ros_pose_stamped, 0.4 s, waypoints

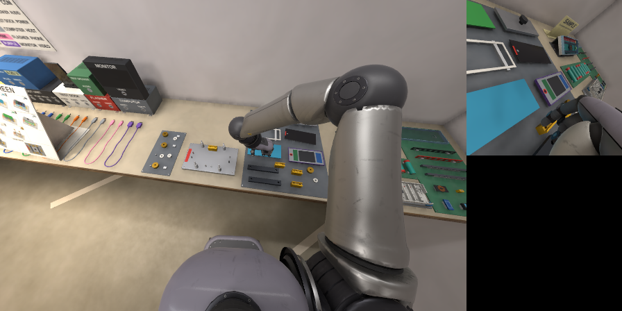R 467 -97 69, 0 1 -100, 17 -99 0, 35, tips 12 6 104, 13 72 106, 5 37 62, -8 34 56. Base. Head 2 58. Camera 120 2 599, 53 2 -85, 4 -100 0
pose: {position: {x: 0.4673, y: -0.0969, z: 0.0686}, orientation: {x: -0.997, y: -0.083, z: 0.000, w: 0.003}}
gripper: {position: 0.0353}
thumb: {thumb_x: 0.0123, thumb_y: 0.0063, thumb_z: 0.1043}
index: {index_x: 0.0126, index_y: 0.0716, index_z: 0.1056}
middle: {middle_x: 0.0052, middle_y: 0.0367, middle_z: 0.0620}
ring: {ring_x: -0.0083, ring_y: 0.0339, ring_z: 0.0556}
base: {forward: 0.0000, left: 0.0000, turn_left: 0.000}
head: {pan: 0.043, tilt: 1.010}

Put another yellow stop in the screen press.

pose: {position: {x: 0.4467, y: -0.1820, z: 0.0490}, orientation: {x: -0.999, y: 0.049, z: 0.000, w: 0.002}}
gripper: {position: 0.0351}
thumb: {thumb_x: 0.0125, thumb_y: 0.0066, thumb_z: 0.1047}
index: {index_x: 0.0126, index_y: 0.0719, index_z: 0.1056}
middle: {middle_x: 0.0052, middle_y: 0.0366, middle_z: 0.0614}
ring: {ring_x: -0.0083, ring_y: 0.0339, ring_z: 0.0553}
